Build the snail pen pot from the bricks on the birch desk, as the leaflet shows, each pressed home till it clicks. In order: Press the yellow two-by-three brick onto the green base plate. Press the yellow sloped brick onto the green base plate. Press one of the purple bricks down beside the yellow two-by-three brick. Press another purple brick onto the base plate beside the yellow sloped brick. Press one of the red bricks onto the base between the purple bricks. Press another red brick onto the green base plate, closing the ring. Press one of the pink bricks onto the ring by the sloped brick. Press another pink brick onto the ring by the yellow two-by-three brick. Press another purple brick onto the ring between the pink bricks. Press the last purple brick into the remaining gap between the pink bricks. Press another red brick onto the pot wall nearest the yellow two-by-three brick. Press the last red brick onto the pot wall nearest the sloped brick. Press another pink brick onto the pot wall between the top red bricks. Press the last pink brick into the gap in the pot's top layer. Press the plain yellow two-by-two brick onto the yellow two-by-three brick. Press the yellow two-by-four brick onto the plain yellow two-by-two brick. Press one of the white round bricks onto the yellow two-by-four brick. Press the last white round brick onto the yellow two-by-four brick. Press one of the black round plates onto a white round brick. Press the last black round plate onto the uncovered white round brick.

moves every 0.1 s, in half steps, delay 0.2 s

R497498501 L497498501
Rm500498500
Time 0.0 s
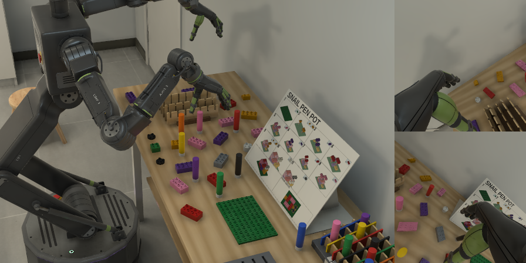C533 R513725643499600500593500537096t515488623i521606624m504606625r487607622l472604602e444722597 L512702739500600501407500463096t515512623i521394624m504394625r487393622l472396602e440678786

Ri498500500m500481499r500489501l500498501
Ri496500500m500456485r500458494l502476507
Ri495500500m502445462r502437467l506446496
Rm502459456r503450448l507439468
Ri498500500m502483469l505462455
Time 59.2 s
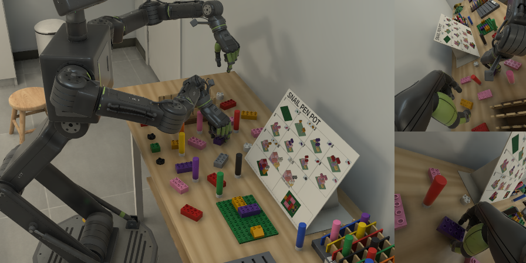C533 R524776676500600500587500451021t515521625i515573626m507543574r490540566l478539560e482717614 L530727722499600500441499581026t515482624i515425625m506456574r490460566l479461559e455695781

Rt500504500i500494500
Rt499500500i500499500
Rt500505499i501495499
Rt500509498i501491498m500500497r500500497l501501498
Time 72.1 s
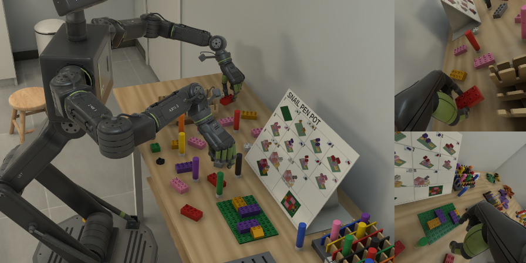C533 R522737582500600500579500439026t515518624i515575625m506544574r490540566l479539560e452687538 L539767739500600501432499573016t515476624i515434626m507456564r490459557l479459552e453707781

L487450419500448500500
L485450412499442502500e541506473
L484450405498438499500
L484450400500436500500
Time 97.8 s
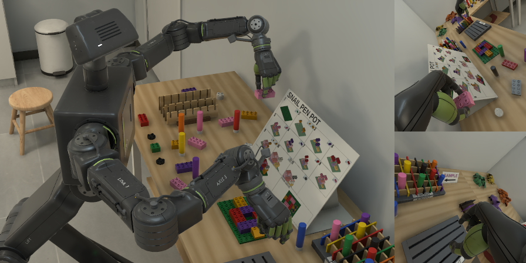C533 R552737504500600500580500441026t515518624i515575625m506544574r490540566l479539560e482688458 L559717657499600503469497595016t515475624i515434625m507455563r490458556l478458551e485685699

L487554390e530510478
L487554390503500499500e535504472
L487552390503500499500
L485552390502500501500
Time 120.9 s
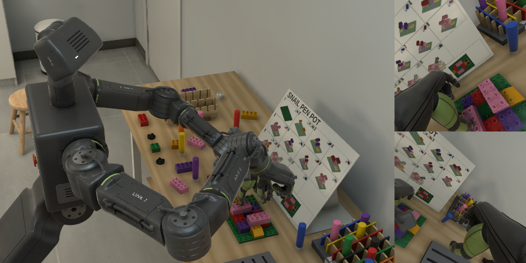C533 R554727529500600500594500534026t515518624i515575625m506544574r490540566l479539560e499686451 L550768575498600498405497468052t515500624i515408625m507456574r490459566l479461560e477712627

L497470501t501498500
L496480500t500501500
hold
hold
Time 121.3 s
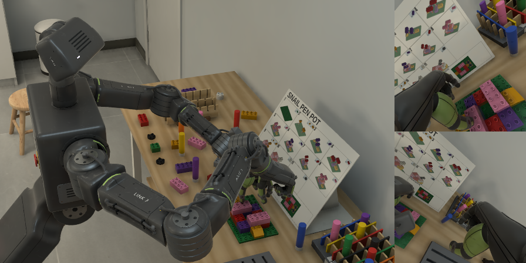C533 R554727529500600500594500534026t515518624i515575625m506544574r490540566l479539560e499686451 L550764574500600500405500468048t515496625i515408625m507456574r490459566l479461560e478711628

L499498502t500501500
L498494504
L493474510
L486456522
L472450551e488472554
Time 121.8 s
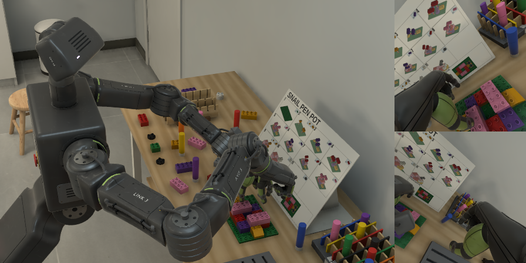C533 R554727529500600500594500534026t515518624i515575625m506544574r490540566l479539560e499686451 L550764575500600500405500468050t515497625i515408625m507456574r490459566l479461560e478710628

L460452578
L454458591
L452462590
L451466592e452478581
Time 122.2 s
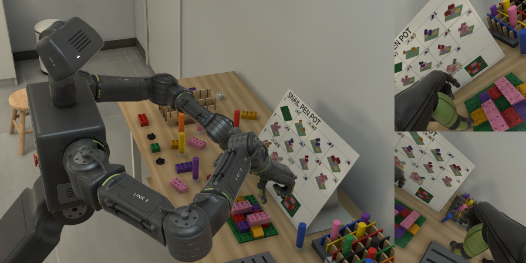C533 R554727529500600501594500534026t515518624i515575625m506544574r490540566l479539560e499686451 L545754585501600500405501468050t515497625i515408625m507456574r490459566l479461560e474705640

L450470594
L449474596
L450478594
L451478596
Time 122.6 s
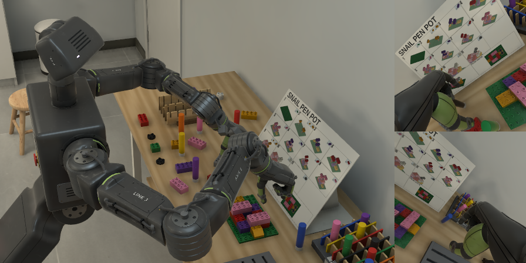C533 R554727529500600500594500534026t515518624i515575625m506544574r490540566l479539560e499686451 L535747605501600500405501468050t515497625i515408625m507456574r490459566l479461560e463701659

L452480595e421482561
L450482594
L450482594
L449482596
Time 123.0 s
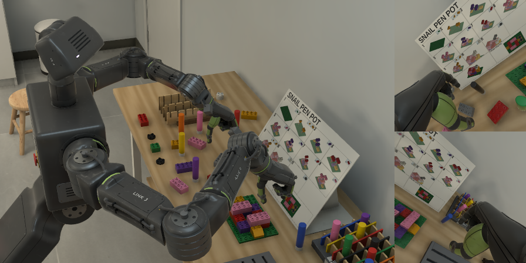C533 R554727529500600500594500534026t515518624i515575625m506544574r490540566l479539560e499686451 L524742626500600500405500468050t515497625i515408625m507456574r490459566l479461560e446699674

L451482592
L456482586
L462486573
L470488555
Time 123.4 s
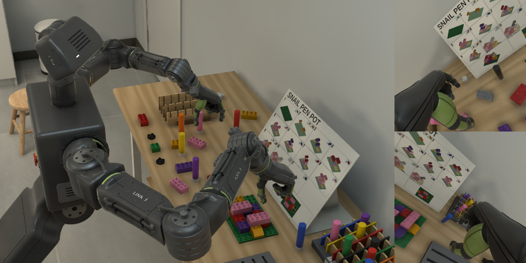C533 R554727529500600500594500534026t515518624i515575625m506544574r490540566l479539560e499686451 L514739647500600500405500468050t515497625i515408625m507456574r490459566l479461560e426697683

L480492539
L488494521
hold
hold
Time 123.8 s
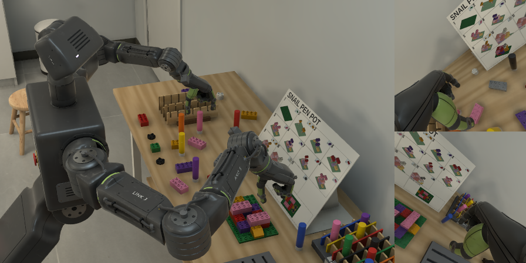C533 R554727529500600500594500534026t515518624i515575625m506544574r490540566l479539560e499686451 L507737660500600500405500468050t515497625i515408625m507456574r490459566l479461560e414695686

hold
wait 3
L499498497
hold
L498498499
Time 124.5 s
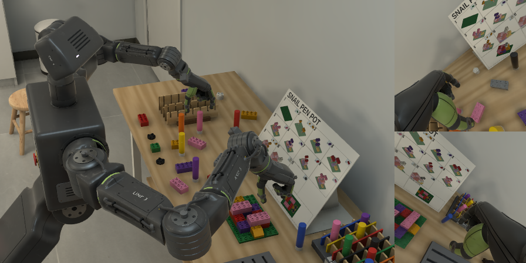C533 R554727529500600500594500534026t515518624i515575625m506544574r490540566l479539560e499686451 L507736661500600500405500468050t515497625i515408625m507456574r490459566l479461560e414695686

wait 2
B502505505
B505513514
L497500505500500500500 B508522524
B511530534
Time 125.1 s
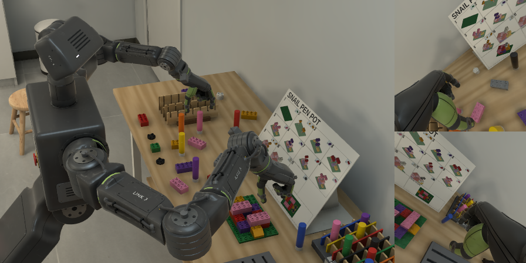C533 R554727530500600501594500534026t515518624i515575625m506544574r490540566l479539560e499686452 L506736661500600500405500467050t515497625i515408625m507456574r490459566l479461560e413695687

B514538543
B516546551
B517551557
B519557563
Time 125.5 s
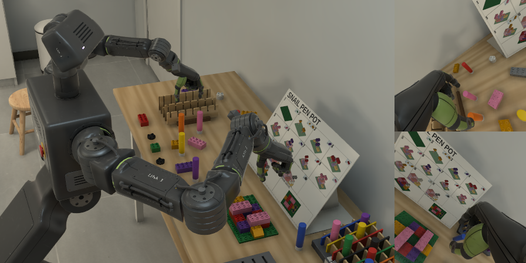C533 R556727558500600501590500544026t515518624i515575625m506544574r490540566l479539560e509686475 L495736684500600500409500458050t515497625i515408625m507456574r490459566l479461560e399695700

B520560566
B521563570
B521565573
B521565572
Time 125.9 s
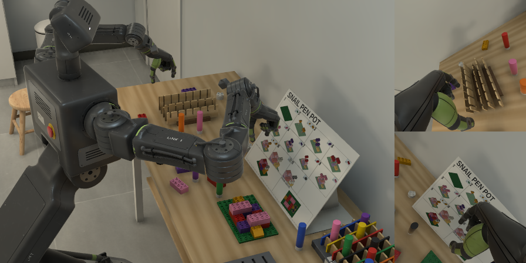C533 R551727611500600500580500560026t515518624i515575625m506544574r490540566l479539560e520686520 L468736723500600500419500442050t515497625i515408625m507456574r490459566l479461560e371695721

B520564570
B520561567
B519557563
B517552558
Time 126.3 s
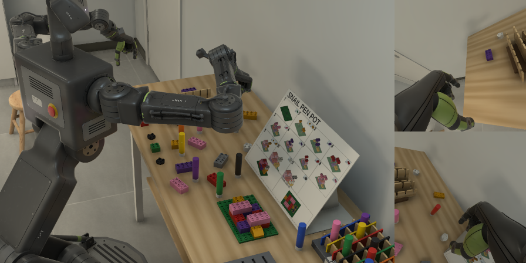C533 R532727670500600500565500576026t515518624i515575625m506544574r490540566l479539560e522686573 L427737761500600500433500426050t515497625i515408625m507456574r490459566l479461560e333695737

L502498496 B515545550
B514538543
B511530533
B508521524
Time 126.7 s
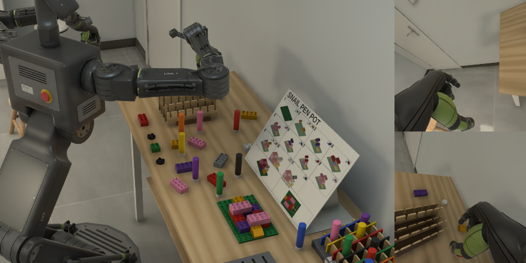C533 R507727714500600500551500586026t515518624i515575625m506544574r490540566l479539560e515686617 L387737784500600500448500415050t515497625i515408625m507456574r490459566l479461560e300695744

B505512514
hold
hold
hold
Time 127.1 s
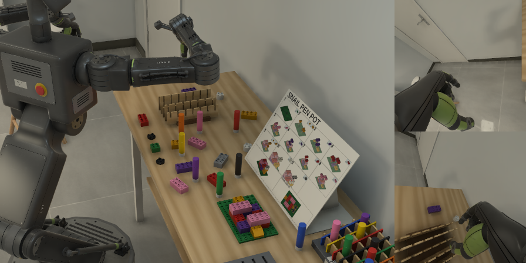C533 R494727731500600500544500590026t515518624i515575625m506544574r490540566l479539560e510686635 L369737792500600500454500411050t515497625i515408625m507456574r490459566l479461560e285695746

hold
hold
hold
hold
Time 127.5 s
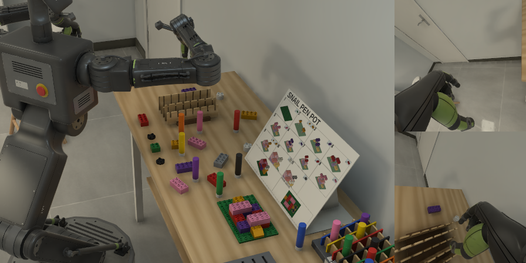C533 R495727731500600500544500590026t515518624i515575625m506544574r490540566l479539560e510686636 L370736792500600500454500411050t515497625i515408625m507456574r490459566l479461560e285695746

hold
R501512512500492500500t500497500i500503500
R504528530500482500500t500494500i500506500
R505542546500472500500
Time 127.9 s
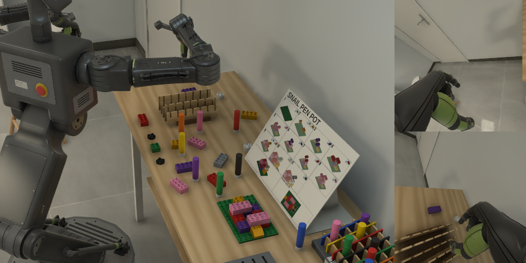C533 R495727731500600500544500590026t515518624i515575625m506544574r490540566l479539560e510686636 L370737792500600500454500411050t515497625i515408625m507456574r490459566l479461560e285695746

R505550555501464498500
R507556561501462498500
R507556561503462499500
R507556561503462499500
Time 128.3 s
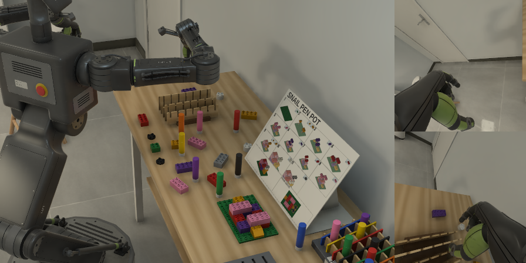C533 R496736741500600499525501597034t515513624i515581625m506544574r490540566l479539560e510689642 L370736792500600500454500411050t515497625i515408625m507456574r490459566l479461560e285695746

R507556561501462498500
R507556561501462498500
R508554559503462499500
R506552553503466499500
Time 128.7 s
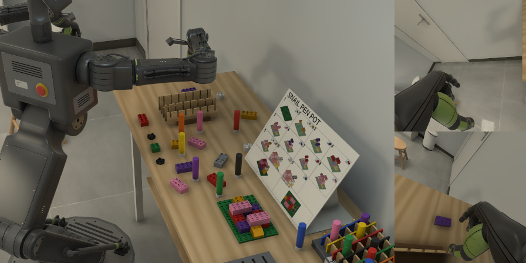C533 R498749754500600499496501600034t515513624i515581625m506544574r490540566l479539560e507695655 L370736792500600500454500411050t515497625i515408625m507456574r490459566l479461560e285695746

R505546546501472498500
R503540532501480498500
R501534518501486498500
R501520507
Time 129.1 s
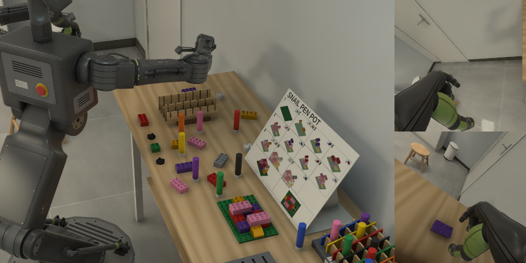C533 R499761767500600500471500596034t515513624i515581625m506544574r490540566l479539560e500703670 L370736792500600500454500411050t515497625i515408625m507456574r490459566l479461560e285695746

R502504501502498501500
R501498498
hold
hold
